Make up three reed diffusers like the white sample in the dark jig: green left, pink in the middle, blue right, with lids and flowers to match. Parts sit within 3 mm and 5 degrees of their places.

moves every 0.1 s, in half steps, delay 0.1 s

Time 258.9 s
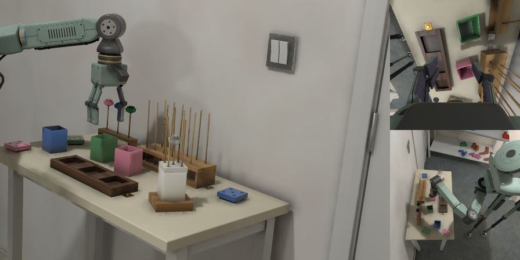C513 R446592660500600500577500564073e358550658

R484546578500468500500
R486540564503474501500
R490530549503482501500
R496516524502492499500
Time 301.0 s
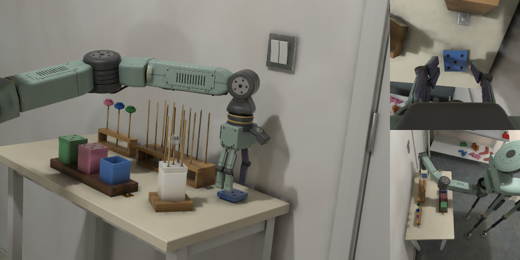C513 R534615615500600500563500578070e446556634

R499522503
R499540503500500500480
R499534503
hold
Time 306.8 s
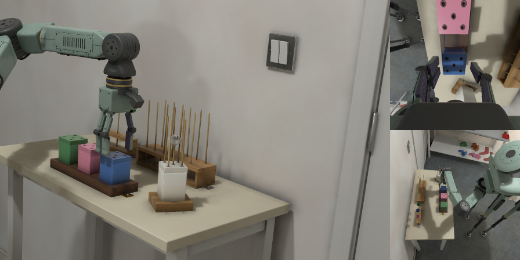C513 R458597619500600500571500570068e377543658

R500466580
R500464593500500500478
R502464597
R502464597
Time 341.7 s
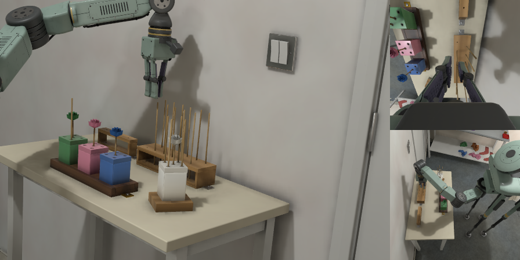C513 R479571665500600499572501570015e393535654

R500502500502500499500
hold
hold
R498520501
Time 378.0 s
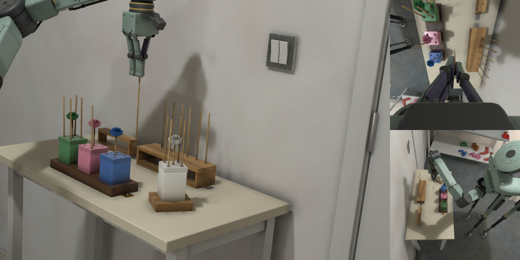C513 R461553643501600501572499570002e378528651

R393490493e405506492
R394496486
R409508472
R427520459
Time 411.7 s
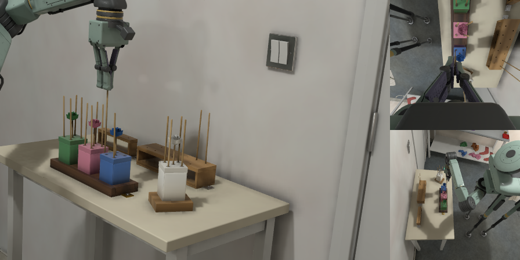C513 R451560616500600500571500570002e375530652

R504508503
R500510500
R500510500
hold
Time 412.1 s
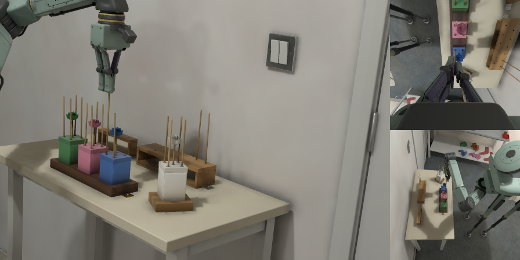C513 R452561616500600500571500570002e375531653

hold
hold
R498532501499500498500
R496564502
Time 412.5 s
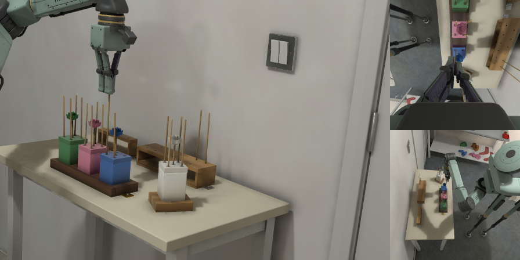C513 R452562616500600500571500570002e375531653

R496576502499500498500
R498570501499500498500
R498548501
R500526500
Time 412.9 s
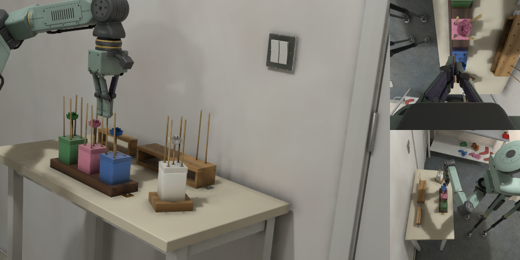C513 R451578617501600499571500570002e372539656

R500512500
hold
R500502500
hold
R500500500
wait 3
R500500500500500500510
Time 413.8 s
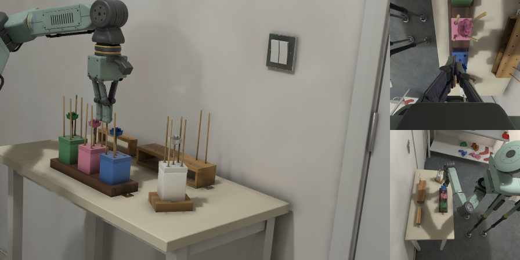C513 R451580617502600499571499570002e372540657

R500500500500500500506
hold
hold
hold
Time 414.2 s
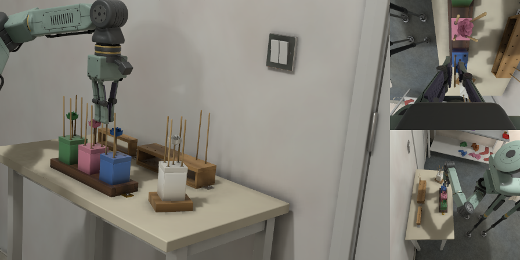C513 R451580617502600499571500570012e371540657

R500480500
R501458502
R508452503
R518462509500500500503
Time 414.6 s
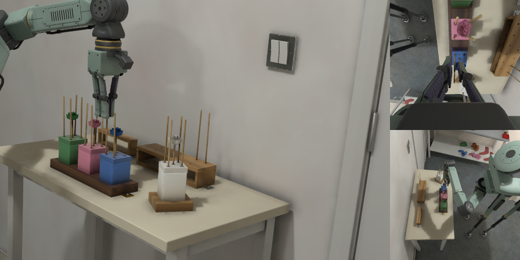C513 R451575617502600499571499570012e372538656

R542470524
R570474540
R588478551
R595482555501500502500
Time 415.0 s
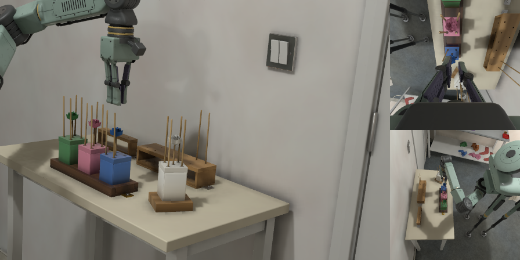C513 R460568622502600499571500570015e380535655

R592494554
R590506555
R591514556504500498500
R594516557504500500500
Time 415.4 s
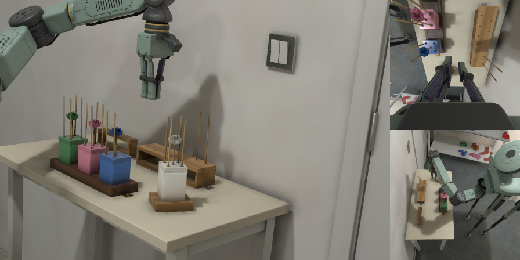C513 R480566634500600498571501570015e397534653

R596516556
R595518555
R577518545
R558516534
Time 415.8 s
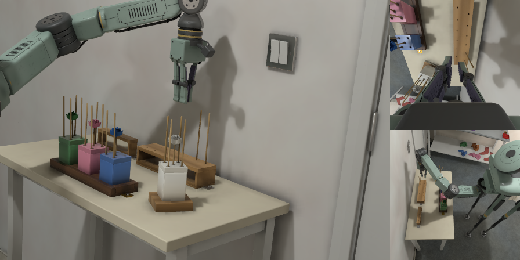C513 R503570647499600499571501570015e419538647

R534510519
R512506507
R504504503
hold
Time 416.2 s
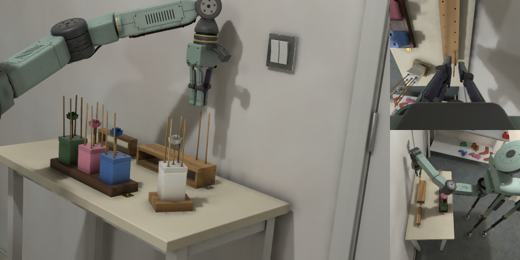C513 R509572651500600500571500570015e423539645

hold
hold
R500520500
R500538500
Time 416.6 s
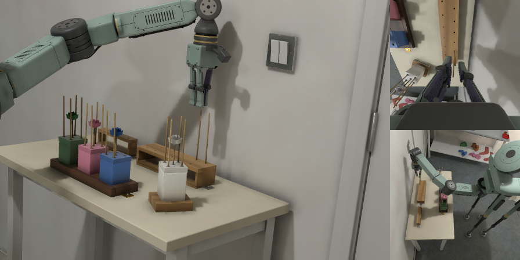C513 R509573651500600500572500570015e423539646

R501546502
R503540501500500500485
R500526500
R500510500
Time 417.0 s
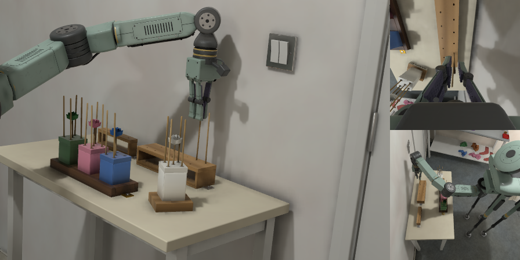C513 R510581651500600500572500570012e422543648

hold
hold
hold
hold
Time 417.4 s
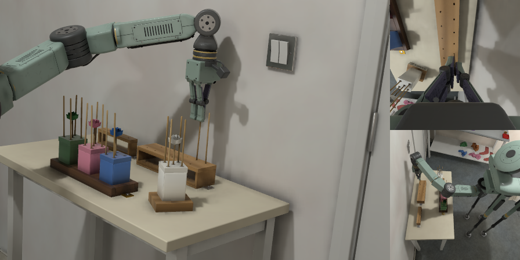C513 R509582651500600500571500570003e422543648

R500476500
R500450500
R500434500
R497436499500500500500
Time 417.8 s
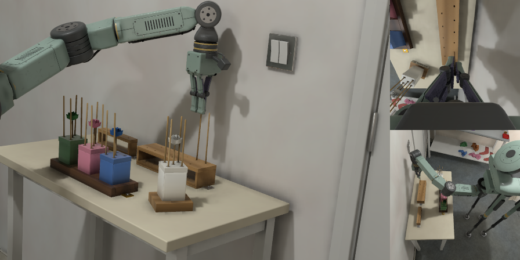C513 R509575651500600500571500570003e423541647

R485452487
R466466474
R444474458
R428474446
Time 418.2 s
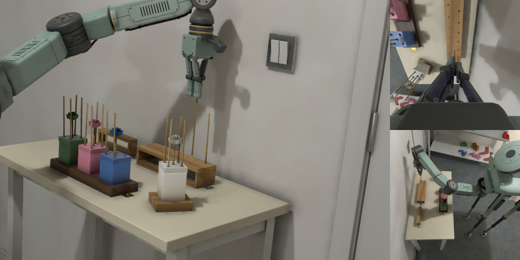C513 R502564645500600501571500570002e417534646

R420476438
R418478439
R415484438
R416490440
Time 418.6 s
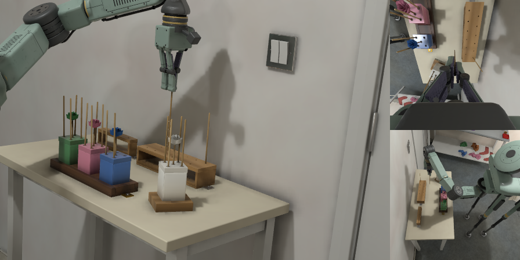C513 R487560634501600501571499570002e405531649

R414492439
R418494444
R434498454
R453500467499500503500
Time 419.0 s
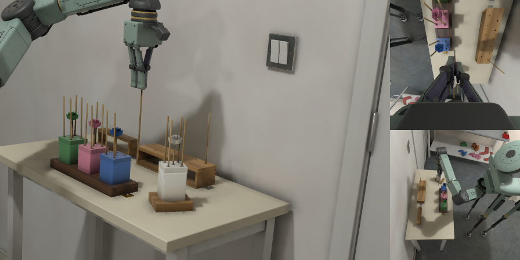C513 R468558620501600501571499570002e389529651

R476504483
hold
hold
hold
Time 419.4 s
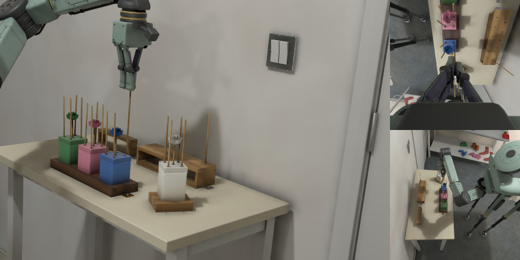C513 R464559618500600500571500570002e387529652

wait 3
R499502498
R496506495
R495506494
R497508495
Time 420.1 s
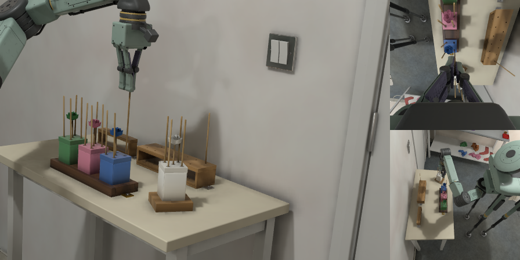C513 R464560617500600500571500570002e386529652

R498510496
R500512500
hold
R500502500
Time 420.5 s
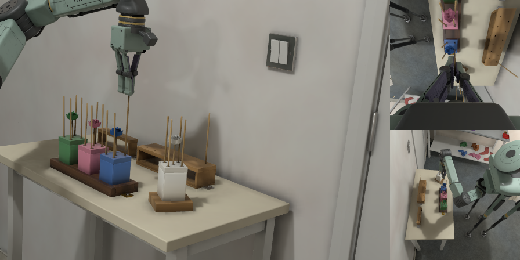C513 R464562617499600500571500570002e386530652

hold
hold
R497532499501500497500
R495566498
R495578498500500496500
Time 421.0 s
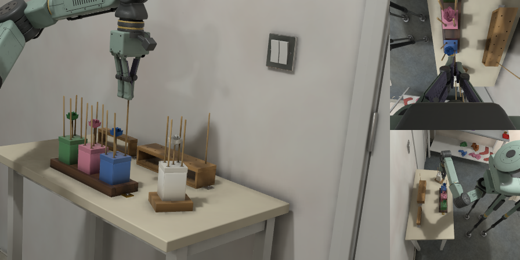C513 R463569616501600501571499570002e385533654

R497568499
R498548501
R500528500
hold
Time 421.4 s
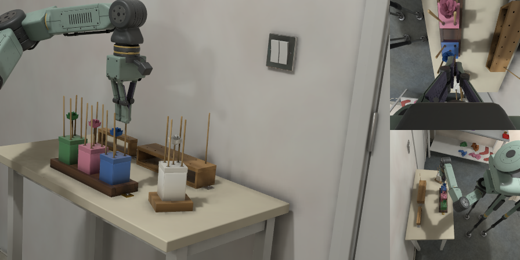C513 R463580617502600501571498570002e383538656

hold
R500502500
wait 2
R500502500500500500510
R500502500500500500506
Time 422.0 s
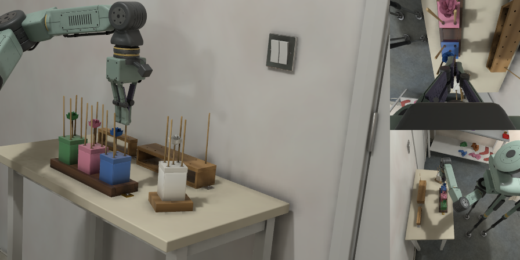C513 R463580616502600501571498570002e383538656

hold
hold
R500496500
R500476500
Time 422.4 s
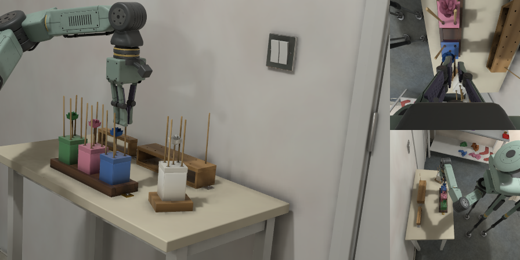C513 R463580616502600501571498570012e383538657

R500458500
R505456502
R515464508500500500503
R541470520
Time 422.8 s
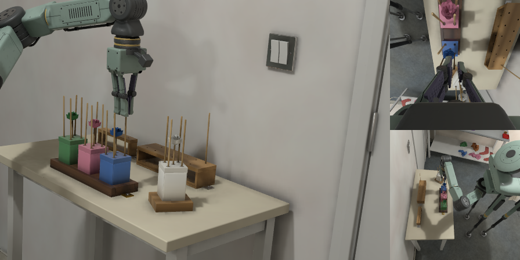C513 R463573617502600501571498570012e383535655

R564478532
R579484540501500502500
R586486546501500502500
R583492545
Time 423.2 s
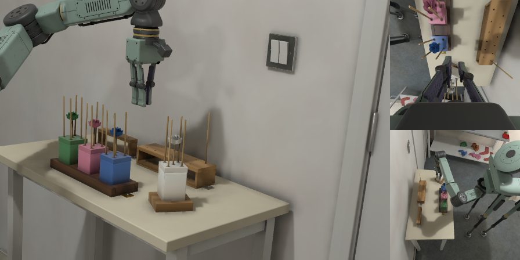C513 R478567624501600500571499570015e398533652

R581500545500500500500
R583508545500500500500
R589514546500500500500
R589516546
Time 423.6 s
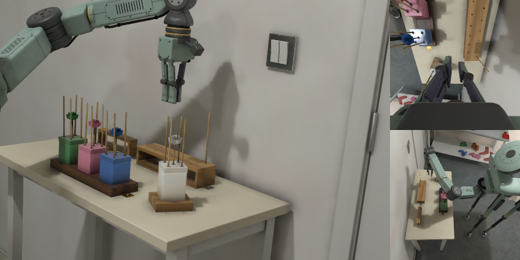C513 R494567633500600500571500570015e409534650

R585516544502500499500
R567516534
R549514523
R527510514
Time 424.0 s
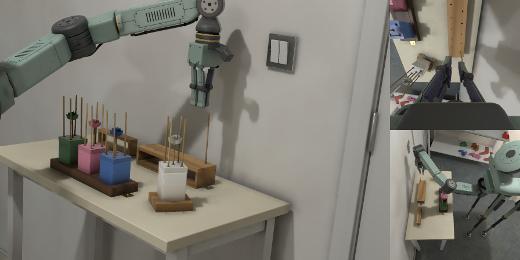C513 R512571642499600499571501570015e428538642

R509506505
hold
hold
hold
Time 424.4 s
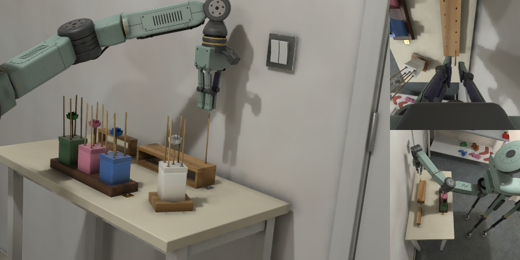C513 R515572643500600500571500570015e429538642

R501520502
R501538502
R501546502
R500542500500500500485
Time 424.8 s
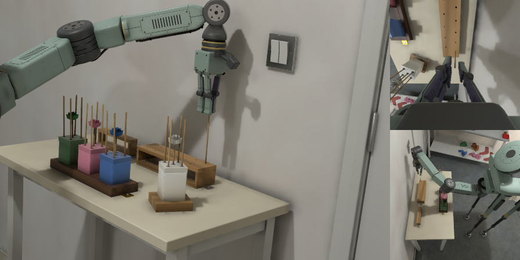C513 R515577643500600500571500570015e428541644

R500526500
hold
R500502500
hold
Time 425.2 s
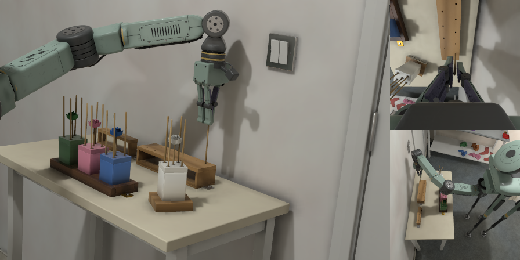C513 R515582644500600500571500570004e427543645

hold
hold
hold
R500474500
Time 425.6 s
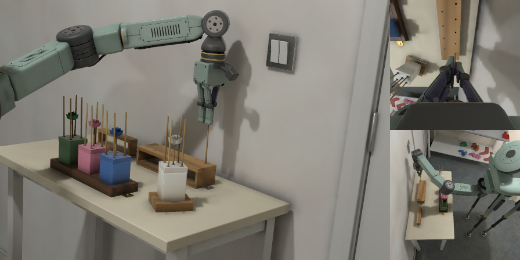C513 R515582643500600500571500570003e427543645

R500448500
R500434500
R496434497
R476450491
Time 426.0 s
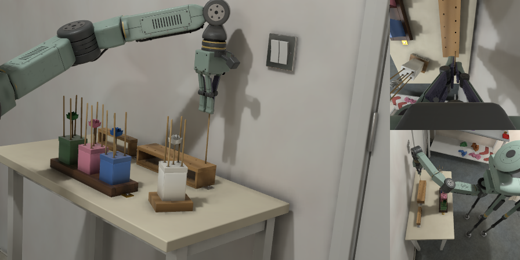C513 R515571644500600500571500570002e429537641

R452466483
R424472476
R408472469
R400474466
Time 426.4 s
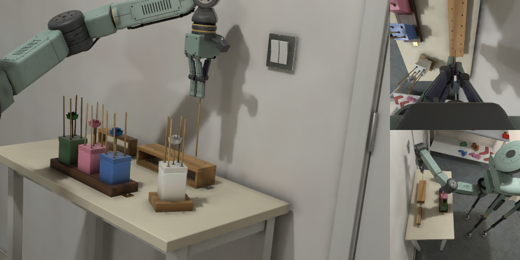C513 R502563639501600501571499570002e415532646

R401478463
R401486463
R398492462
R397496465
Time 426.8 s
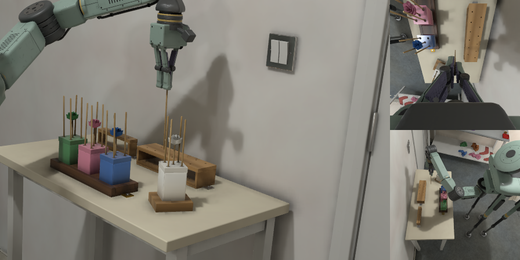C513 R481559631501600501571499570002e395530651

R400498466
R417500471
R440502480
R468504489
